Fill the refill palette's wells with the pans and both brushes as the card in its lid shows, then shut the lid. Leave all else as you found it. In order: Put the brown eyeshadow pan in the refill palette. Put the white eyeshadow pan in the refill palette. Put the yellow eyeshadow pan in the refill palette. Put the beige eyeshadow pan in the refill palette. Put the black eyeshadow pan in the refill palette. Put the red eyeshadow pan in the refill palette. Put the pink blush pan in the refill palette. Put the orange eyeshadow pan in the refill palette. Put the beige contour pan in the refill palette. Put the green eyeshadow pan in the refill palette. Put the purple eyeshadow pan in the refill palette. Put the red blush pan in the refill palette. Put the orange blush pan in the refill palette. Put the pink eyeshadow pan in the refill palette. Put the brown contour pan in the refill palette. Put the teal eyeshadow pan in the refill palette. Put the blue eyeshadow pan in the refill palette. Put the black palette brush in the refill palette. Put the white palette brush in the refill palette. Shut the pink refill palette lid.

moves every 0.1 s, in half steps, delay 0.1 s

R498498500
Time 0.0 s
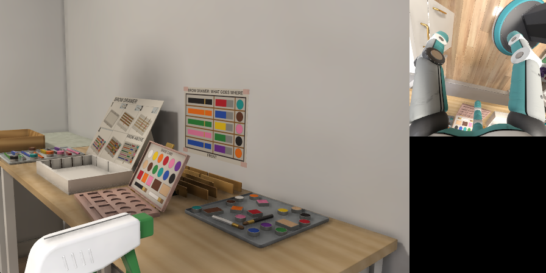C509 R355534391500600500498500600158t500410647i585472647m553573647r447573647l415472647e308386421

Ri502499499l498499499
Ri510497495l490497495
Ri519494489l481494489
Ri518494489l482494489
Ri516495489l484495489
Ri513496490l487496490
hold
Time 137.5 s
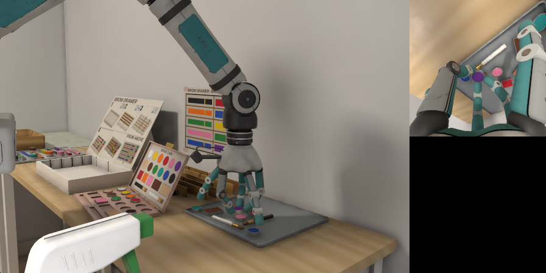C509 R518574460501600500576499565025t500480646i600468639m512517646r488516646l399467639e450441439

R377494506500436502500i496501503l504502503
R378498511500436502500i496501503r503496498l504501502
R379500523500436502500i496501502m497496498
R384504535500438500500i498501501
R395512550500440500500i499500500l501501501
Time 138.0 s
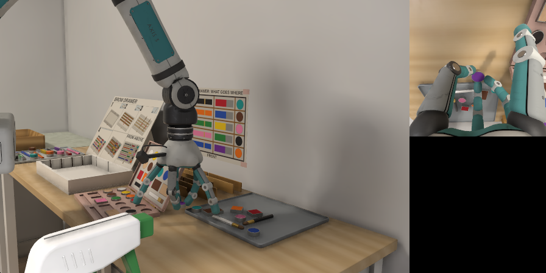C509 R484573464500600500524500597024t500480646i595469643m512517646r488516647l405469642e434426441

R412518562500442502500i499500500
R436520562500452502500
R459522554500466502500
R476516540502480502500
R488510525502494500500
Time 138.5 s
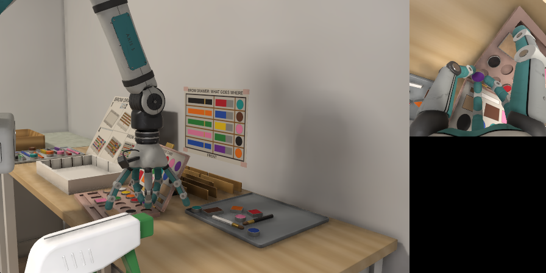C509 R466579480500600499480501598024t500480646i593470643m512517646r488516647l406470643e427426451

R495504510
hold
hold
hold
hold
hold
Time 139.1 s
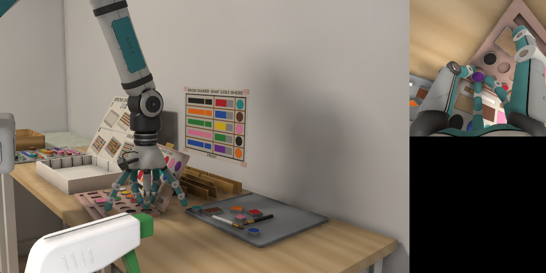C509 R465580483500600500479500598024t500480646i593470643m512517646r488516647l406470643e427427454

R500504498
R502510498t500503498m498497498r502497498
R502510498t500501499m499499499r501499499
R500508498t500499500m500501500r500501500
Rm501501500
Rt500499500m501501500r499501500
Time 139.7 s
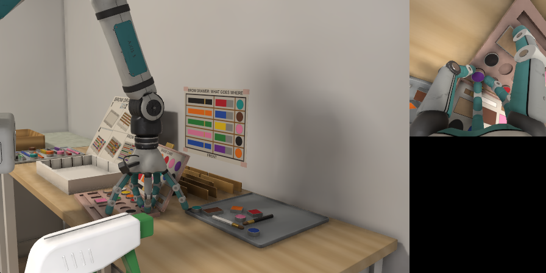C509 R465582483500600500479500598026t500479646i593470643m512517646r488517647l406470643e429429455

Rt500499500m501501500r499502500
Rt500497500m502502500r498503500
R498496498m501502500r498503500
R498494498t500498500
R498494498i506498496l494498496
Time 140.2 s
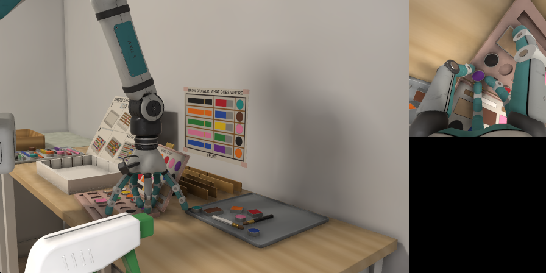C509 R465582483500600500480500598031t500476646i593470643m514519646r487519646l406470643e429428455

Ri511497493r499501500l488496492
Ri512496492l487496491
R500498498t500499500i513496491l488496491
Rt500501500i511496492m500499500r501499500l490496492
R498500498t500504500m498497500r503496500
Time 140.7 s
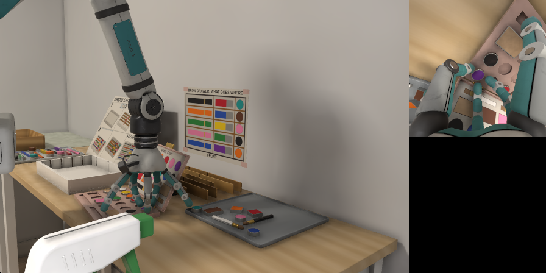C509 R465582483500600500479500598033t500476646i605466635m514520646r485520646l394466635e429428454

hold
R498502498t500504500m497497500r503496500
Rt500501500m500499500r500499500
Rt500502499i498501502m499499499r501499499l502501502
Rt500497500i500501500m501502500r498502500l500501500
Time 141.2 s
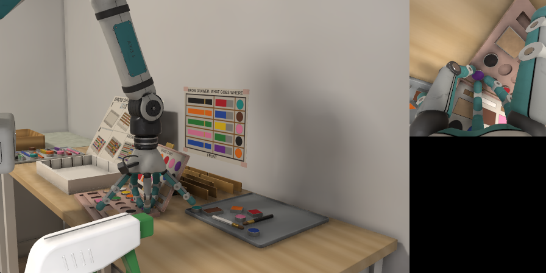C509 R465582483500600500479500598025t500480646i613463629m512517646r488516647l387463629e429428455

Rt500495500m502504500r497504500
Rt500495501i501500499l499500499
R498496498
hold
hold
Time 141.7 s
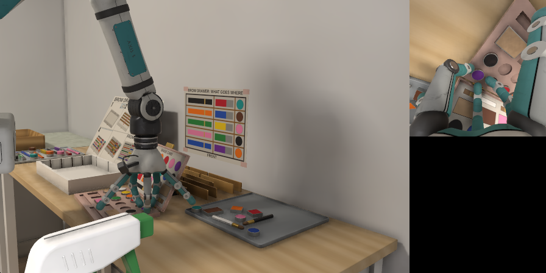C509 R465582483500600500479500598033t500475647i613464629m514520646r485520646l387464629e429428455

R500496498
hold
hold
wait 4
R498486498
R501474494t500498500m501501500r499501500
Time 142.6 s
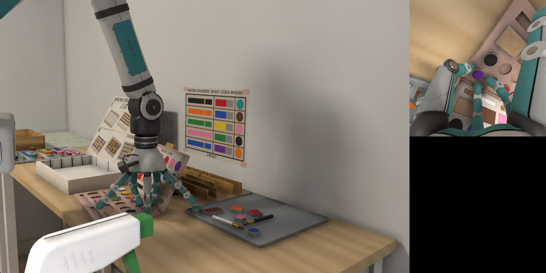C509 R465581483500600500479500598034t500475647i613464629m514521646r485520646l387464629e428428455

R510472475500510500500m502501500
R523474450500522500500
R547474430500538500500r499501500
R570476420500550500500
R591484432500554500500
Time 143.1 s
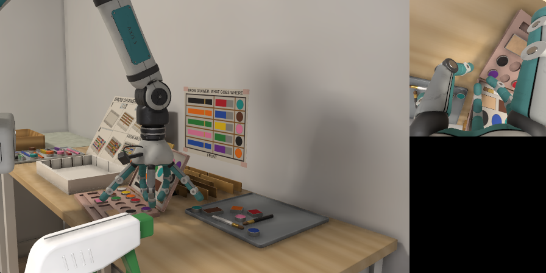C509 R473574471500600500501500600037t500473647i613464629m516521646r484521646l387464629e427424447

R605494454500554500500
R617498479498556500500
R622498502498558500500
R622500524500560498500
R619502539500560498500
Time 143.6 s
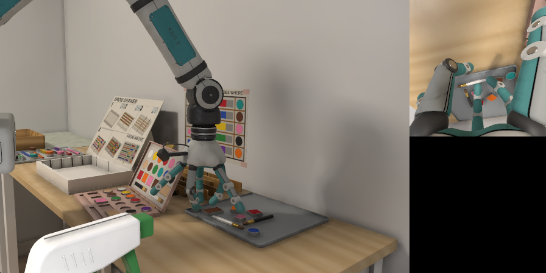C509 R504573464499600500553500585038t500473647i613464629m516521646r484522646l387464629e440431441

R612508551500558498500
R601516556500554498500
R579520552500544498500
R558522544500534498500
R537516532500524498500
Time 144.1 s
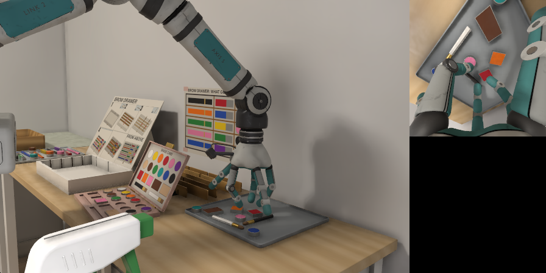C509 R531577478499600500587501549038t500473647i613464629m516521646r484522646l387464629e455451448

R520510520502514498500
R509504509502506498500
hold
hold
hold
hold
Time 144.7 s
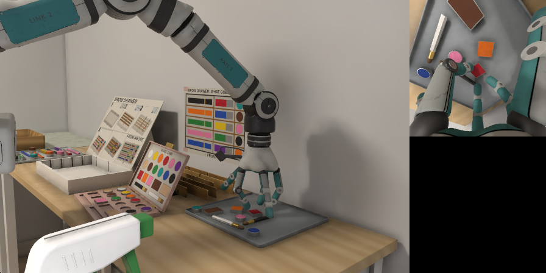C509 R536580482500600500592500540038t500473647i613464629m516521646r484522646l387464629e458458450

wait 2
R498510498500498500500t500498500m501502500r499501500
R498522500500496500500t500499500m500501500r501500500
R498520500
R498512498t500502500m499499500r501499500
R498506498t500505500m497497500r502496500
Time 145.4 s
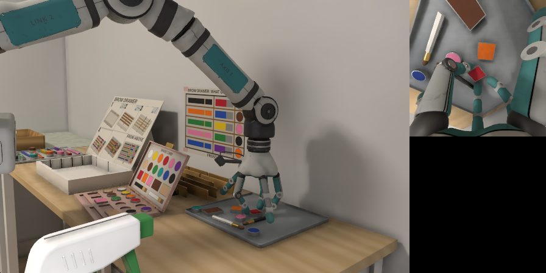C509 R536583482500600500591500542039t500472647i613464629m516523646r484522646l387464629e459460451

R498502498t500505500r502496500
Rt500505500m497497500r503496500
Rt500501500m498496500r501500500
Rt500502499m500499500r501499499
R498498498t500505497i498500502m499497498r502496498l503500502
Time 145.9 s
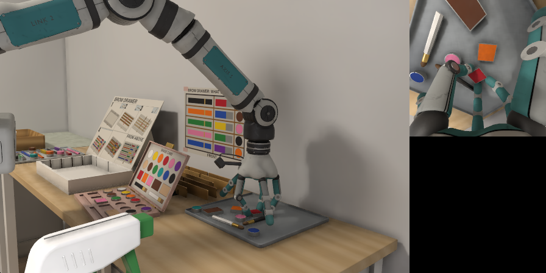C509 R536584482500600500591500542032t500476647i613464629m514520647r486520647l387464629e459461451

R498486498t500507497i494502505m498497498r503495498l506501505
R496472496500498500500m498496498l506502505
R482468478500496500500i494502505r502495498l506502505
R464470458500494500500i494502505l506502505
R440468436500490500500i494502505l506502505
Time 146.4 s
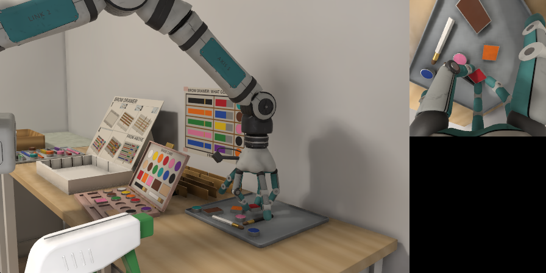C509 R533579479500600500590500544031t500477647i607466634m514520646r487519647l394465634e458456450

R419470422500486500500i494502504l506502504
R403478420500484500500i495501504l506502504
R394488430500486502500i496501503l506502504
R384494449i496501502l506502504
R378498470500502500500i501500499l505502503
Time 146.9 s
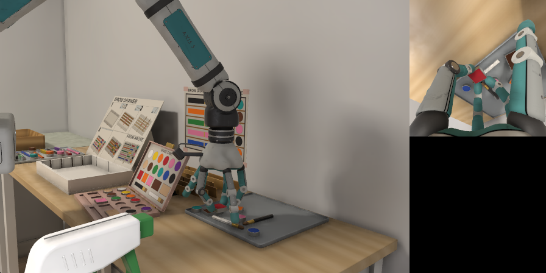C509 R508574460500600500584500554031t500477647i600467640m514520646r487519647l402468641e445436440

R376498498500522500500
R375498522500542502500
R379500543500552502500
R386500555500554502500
R391498568500556502500
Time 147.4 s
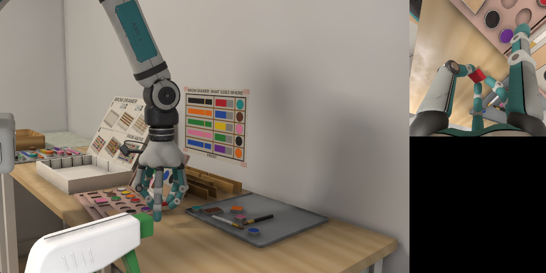C509 R474574465501600500597499525031t500477647i597469642m514520646r487519647l406470643e429424441

R398498577500560502500
R404498579502562502500
R410498582502562500500
R414500582502562502500
R418500585502562502500
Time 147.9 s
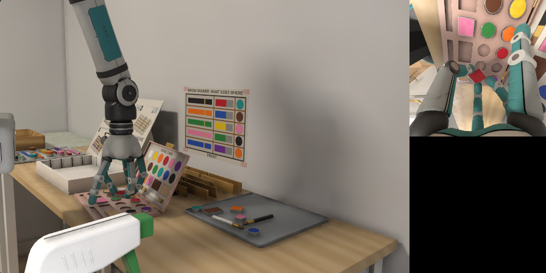C509 R447574487501600499595499468031t500477647i597469642m514520646r487519647l406470643e416420452

R419504587502564502500
R419510589502566500500r501494498
R430516578502558500500
R446522563502546502500
R464520545502534502500
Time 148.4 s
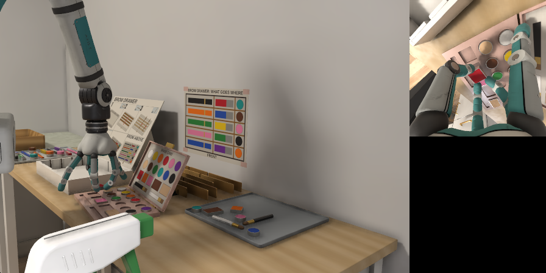C509 R426577509501600499562499421031t500477647i597469642m513520646r486519647l406470643e406424465

R477514528502520500500
R489506513502510500500
hold
hold
hold
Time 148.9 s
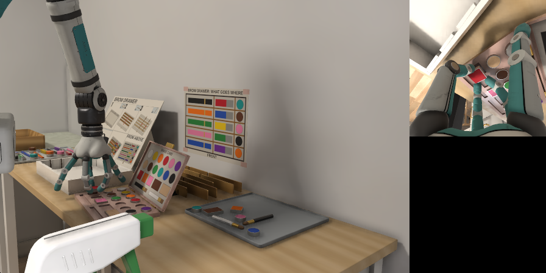C509 R422580515500600500550499413031t500477647i597469642m513520646r486519647l406470643e404427471

hold
hold
R498506498502498500500
R498512500500496500500t500504498i504499497m499497499r502496498
R500510500500496500500t500501499i501499499m500499499r501499499
R500506498t500499500i501500500m500501500r500501500
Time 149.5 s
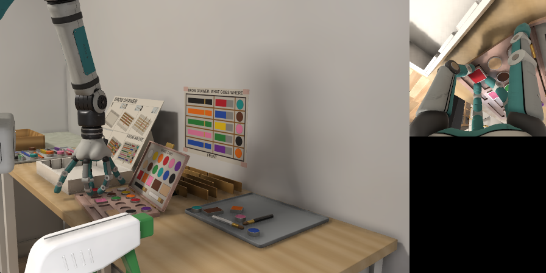C509 R422582515500600500552500414031t500477647i597469642m513520646r486519647l406470643e405428472

Rm501501500r499501500
Rt500499500m501501500
Rt500499500m501501500r499501500
Rt500497500i502499499m502502500r498502500l498499499
R498496498t500496500
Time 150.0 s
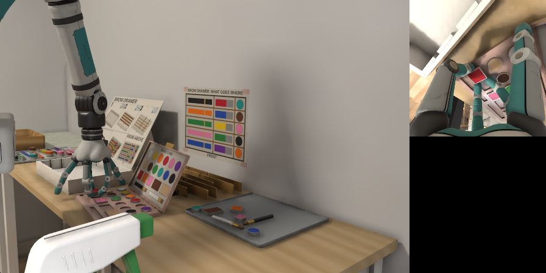C509 R422582515500600500552500415034t500475647i597469642m514521646r486520646l406470643e405428473

R498494498m501501500r497502500
Rt500499500i504499497r499501500l494498496
Ri509497493m500499500l489496492
Rt500501500i508497494r501500500l487496491
Ri512496490l489496492
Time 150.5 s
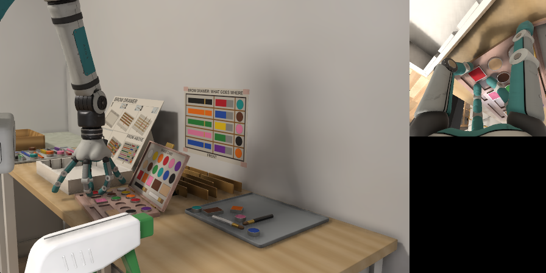C509 R422582515500600500552500415039t500472647i601468639m515522646r483522647l399467638e405428472

R500496498l492497494
R500486498l496499496
R503476494500498500500t500499500i506498494m501501500r499501500l498499498
R514474475500486500500i504499496l497499497
R531478453500470500500l497499497
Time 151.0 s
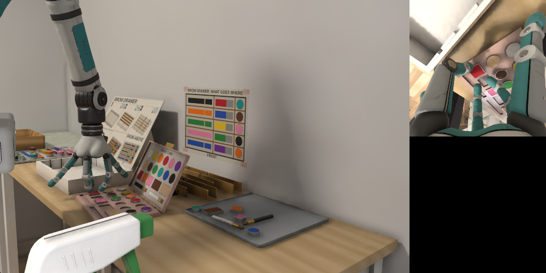C509 R423579514500600500554500416039t500472647i609465633m516522646r484522646l390464632e404426470

R551478429500454500500i504499496l497499497
R567480412500440500500i504499496
R575486407500436500500i506498494l497499497
R577492407500436500500
R581496411498436498500i504498496
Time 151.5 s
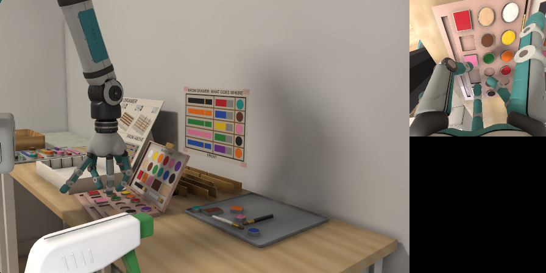C509 R439574493499600501588501452040t500472647i609465633m516523646r483523647l389464631e411421457

R586498418498436498500i504498496
R592498424498434498500
R597498429498434498500
R605498436498434498500
R614500447498432500500
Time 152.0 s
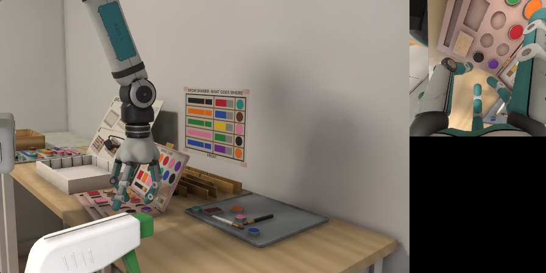C509 R464574472500600501599500513040t500472647i611463630m516523646r483523647l388463630e422421446

R622500461498430500500
R628500480500430498500
R629498500500430498500
R626500526498428498500
R616504549498430498500
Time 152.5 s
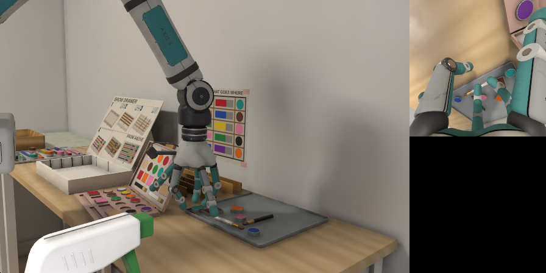C509 R499574466499600501569500572040t500472647i612463630m516523646r483523647l388463630e438430442

R602510568500432498500
R583514576500442498500
R559518572500468498500
R537518558502490498500
R520512538
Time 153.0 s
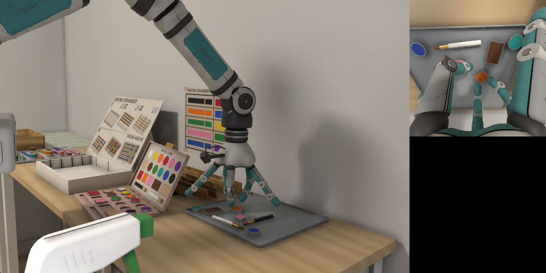C509 R522578485499600499528501596040t500472647i612463630m516523646r483523647l388463630e451448451

R510506521
R503502508500500498500
hold
hold
hold
hold
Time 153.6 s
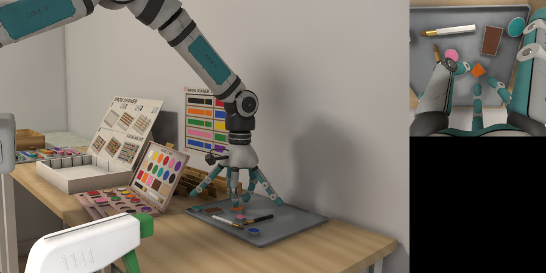C509 R524579489500600500528500596040t500472647i612463630m516523646r483523647l388463630e453452454

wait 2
R498512498
R498524498500502500500t500501500i501500499m500499500r501499500l499500499
R498520498t500503498m499498499r502498499
R498510498t500502500m500499500r501499500
R498506498t500504500m498497500r502497500
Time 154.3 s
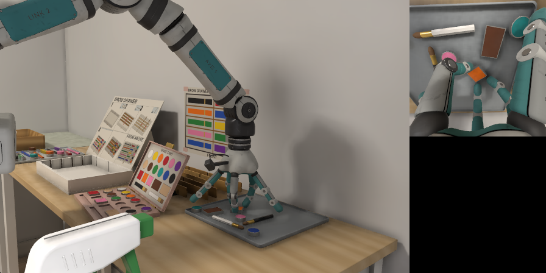C509 R524583489500600500529500596039t500473646i611464631m516522646r484522646l389464631e454455455

Rr502497501
Rt500504500m498497500r503497500
Rm497497500r503496500
Rt500501500m500501500r501499500
R500498498t500504498i501500499m498498499r502497498l499500499
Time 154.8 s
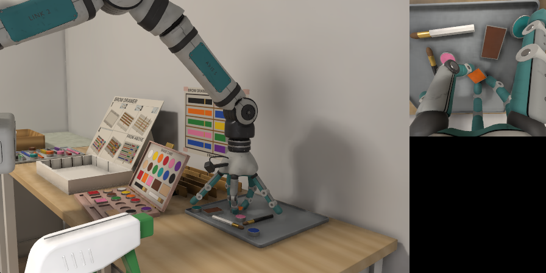C509 R524584489500600500529500596032t500476647i611464631m514520647r486520647l389464631e455455455

R500486498t500506497i498501502m498496498r503496497l502501502
R497472494500498500500i496501504m498496498l505501504
R482466480500488500500i495502504m498496498r502495498l505502504
R463468462500474500500t500506498i495502504l505502504
R443466442502458500500i495501504l505502504
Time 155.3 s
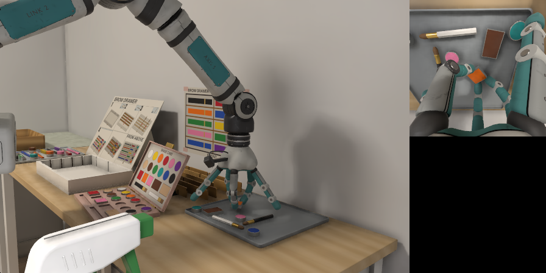C509 R523580487500600500525500597031t500477646i607465635m514519646r487519646l394465635e453451453

R424464429500444500500i494502504l506502504
R413472423500438500500
R405484425500436502500i498501501
R398492428498436502500i497501501l504501502
R396496436498434500500t500506497i496501502l504501502
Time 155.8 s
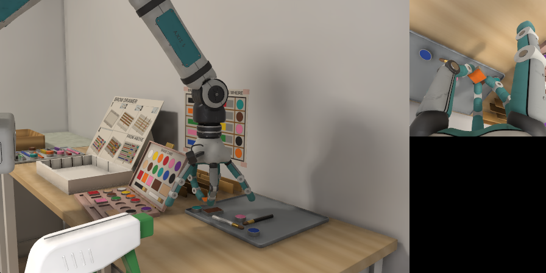C509 R502573469500600501473500596030t500477647i599468640m513519646r487519646l401468640e440432443

R390498449500434500500
R385500463500434502500i496501502l504501502
R381500481498434502500
R379498501500434502500
R383498525500436502500
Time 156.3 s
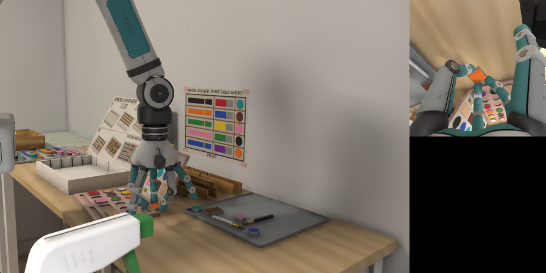C509 R471572457501600500421500561030t500477646i594469642m513519646r487519646l406469643e425420438

R391498546500436500500
R403498567500434500500
R414500584500434502500r501494498
R427502595500434502500
R436504602502436502500
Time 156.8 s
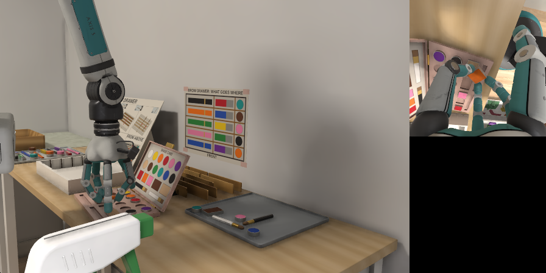C509 R442572472501600499400501502030t500477646i594469643m513519646r487519646l407470643e412416445

R448510606502438502500
R456518604502442502500
R467524589502462502500
R477524568502486502500
R486520545
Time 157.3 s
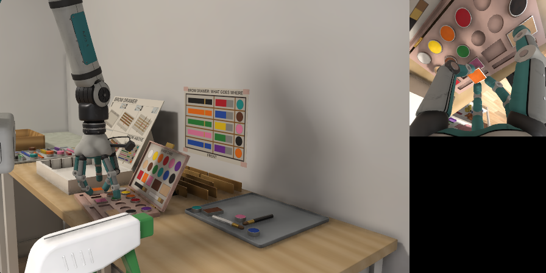C509 R428576499501600499413500451030t500477647i594469643m513519646r486519646l407470643e407422461

R492512525m500496499r502495498
R497504512
R500500504502500500500
hold
hold
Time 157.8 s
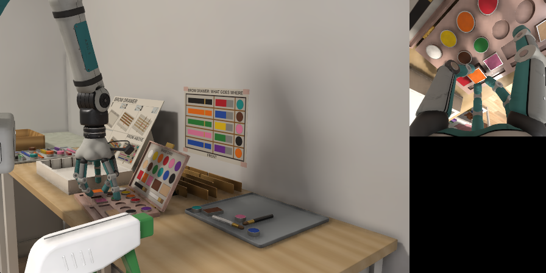C509 R426580507500600500413500450031t500477647i594469643m513519646r486519646l407470643e407425467

hold
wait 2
R500504496
R500510496t500505498m500497499r501496499
R500510498t500502500m500499500r500499500
R500506498t500499500m500501500r500501500
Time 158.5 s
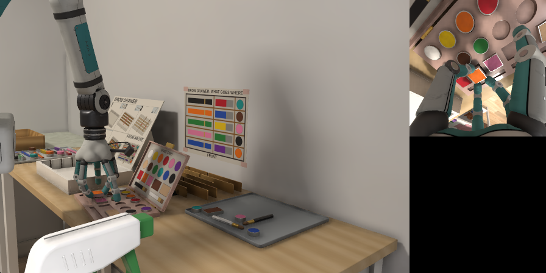C509 R426581507500600500413500450031t500477647i594469643m513519646r486519647l407470643e408426468

R498502498m501501500
Rt500499500r499501500
R500500498t500498500m501501500
Rt500497500m502501500r498501500
R502496496m501501500
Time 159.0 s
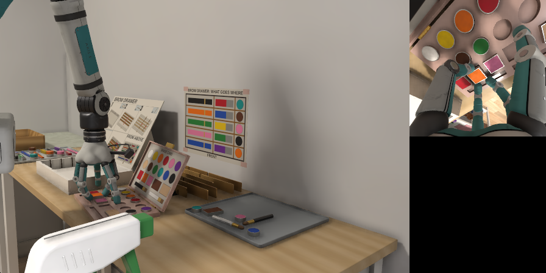C509 R426582507500600500413500450033t500476647i594469643m514521646r486521647l407470643e408427469

R503492494t500497500
hold
Ri505498497l494498497
Ri511497493l489496493
Ri512496492l487496492
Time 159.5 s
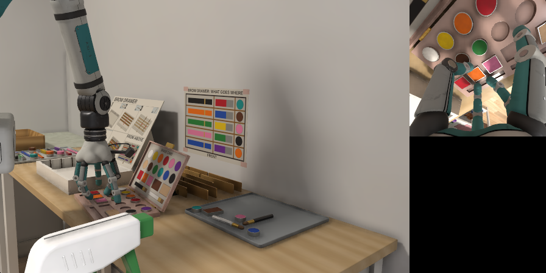C509 R427582506500600500413500450038t500473646i594469642m515522646r484521647l406469643e408426468

R500496498i510497493l489496492
R500486496i507498495
R499476492t500501500i508497494m500499500r502498500l494498494
R502470474500510500500t500502500r501499500
R511470449500526500500t500503499i502499498m499497499r502497499l495499496
